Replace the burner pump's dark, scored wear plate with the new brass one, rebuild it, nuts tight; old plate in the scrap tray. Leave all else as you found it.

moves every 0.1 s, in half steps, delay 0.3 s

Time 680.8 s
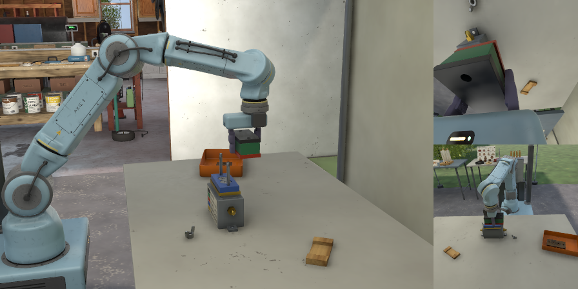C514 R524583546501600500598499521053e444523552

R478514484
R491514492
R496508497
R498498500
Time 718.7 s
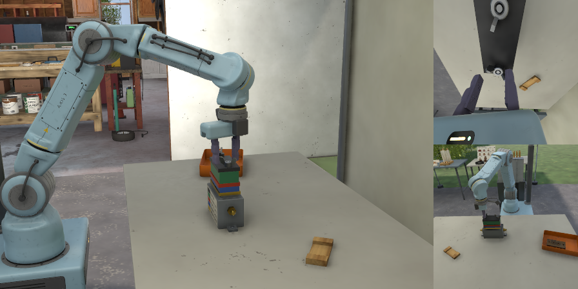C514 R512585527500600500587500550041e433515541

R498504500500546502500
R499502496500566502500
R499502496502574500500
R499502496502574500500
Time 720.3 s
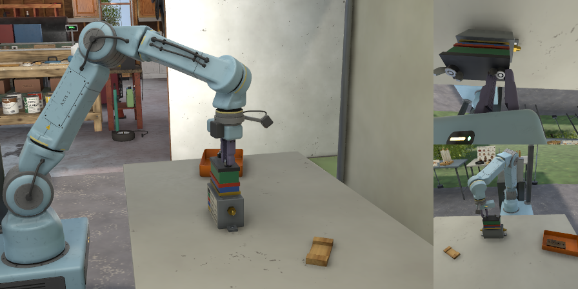C514 R509586524500600500546500411017e434517551

R500500500500500500500
hold
hold
hold
R500500500500502500514
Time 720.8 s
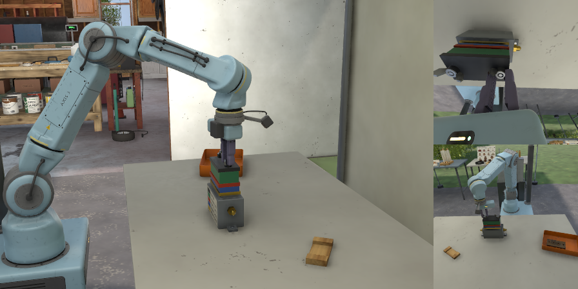C514 R509586524500600500546500411017e434517551

hold
hold
hold
hold
hold
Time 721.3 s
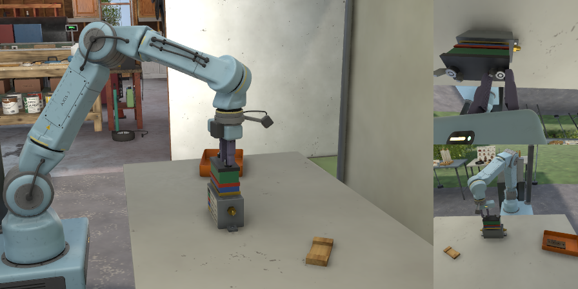C514 R509586524500600500545500411030e434517551

R500498498
R503496492500504500500
R504486490500506500500
R503470494
R495456495500502500500
R484448487
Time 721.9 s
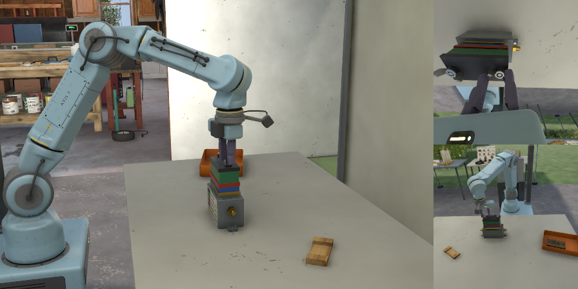C514 R510586524500600500544500410031e434517551

R471446479
R462446475
R462458475500500500529
R469476479
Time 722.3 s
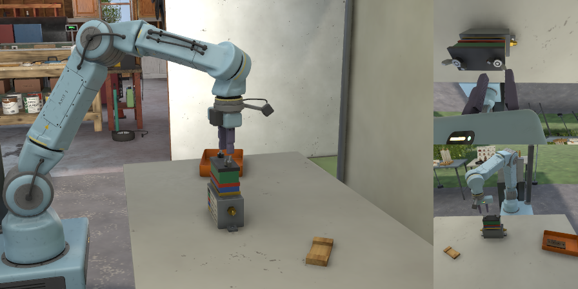C514 R508577522500600500542500409031e432515549

R480494487
hold
hold
hold
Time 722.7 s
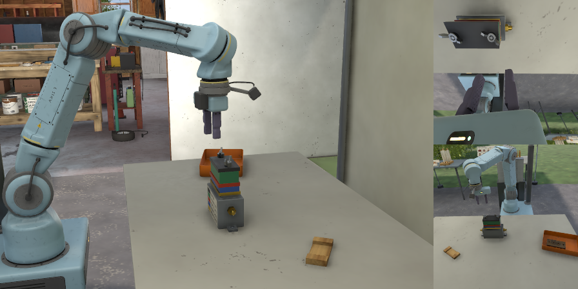C514 R501568517500600500542500409044e424511546

hold
hold
hold
hold
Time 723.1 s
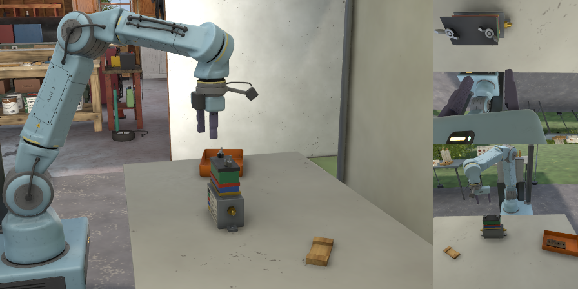C514 R500568516500600500542500409060e423511546

hold
hold
hold
hold
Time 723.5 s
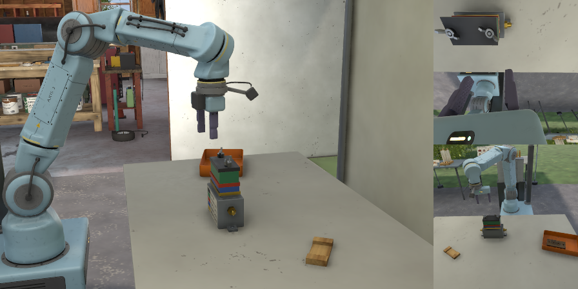C514 R500568516500600500542500409060e423511546

hold
hold
hold
hold
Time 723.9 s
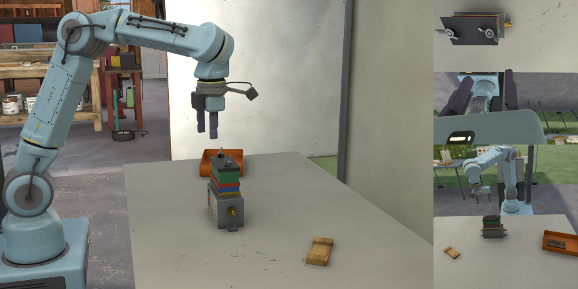C514 R500568516500600500542500409060e423511546

done
